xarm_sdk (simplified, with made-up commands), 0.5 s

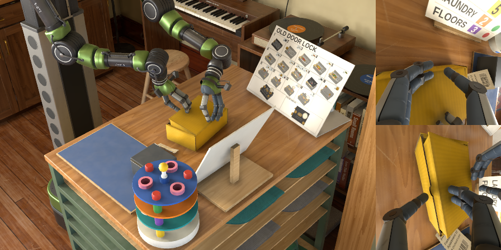R 569 40 88, 50 27 -82, 86 -4 51, 41, tips 0 -28 144, 12 27 146, -12 33 146. L 703 55 98, 33 -39 -86, -8 -92 39, 19, tips 0 19 146, 12 -18 146, -12 -16 146. Base. Camera 1597 -1097 1160, -53 60 -60, 77 64 -4
right.set_servo_cartesian([569.3, 40.1, 88.4, 147.9, -14.6, 96.4])
right.set_gripper_position(275)
right.move_thumb(0.0, -28.1, 144.3)
right.move_index(11.5, 26.9, 145.9)
right.move_middle(-11.5, 32.8, 146.4)
left.set_servo_cartesian([702.7, 54.7, 97.5, 155.9, -19.5, 3.3])
left.set_gripper_position(130)
left.move_thumb(0.0, 19.5, 145.7)
left.move_index(11.5, -18.0, 146.4)
left.move_middle(-11.5, -15.9, 146.2)
base.move(0.0, 0.0, 0.0)

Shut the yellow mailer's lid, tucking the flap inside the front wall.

right.set_servo_cartesian([557.1, 41.0, 66.3, 148.1, -14.7, 96.4])
right.set_gripper_position(307)
right.move_thumb(0.0, -32.3, 145.4)
right.move_index(11.5, 30.8, 146.1)
right.move_middle(-11.5, 30.0, 146.3)
left.set_servo_cartesian([697.8, 54.6, 90.5, 155.8, -19.0, 3.3])
left.set_gripper_position(184)
left.move_thumb(0.0, 19.7, 145.8)
left.move_index(11.5, -18.3, 146.0)
left.move_middle(-11.5, -31.1, 149.3)
base.move(-0.1, -0.1, 0.0)
